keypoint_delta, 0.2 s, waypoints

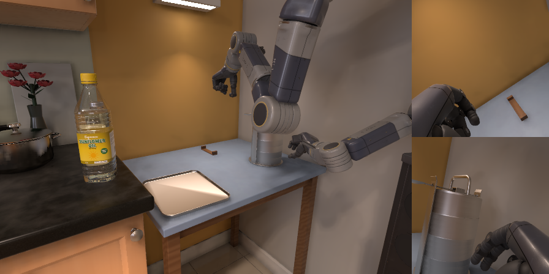R 322 276 826, -29 65 70, 35 -61 71, 25, tips 15 26 124, 23 67 125, 6 67 125, -10 40 66, -21 39 59. L 86 85 940, 5 98 21, 50 16 -85, 15, tips 18 -26 106, 17 -68 108, 6 -43 75, -10 -40 67, -22 -39 60. Base. Camera 403, 0 26 97, 100 0 0

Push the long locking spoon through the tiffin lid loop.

done
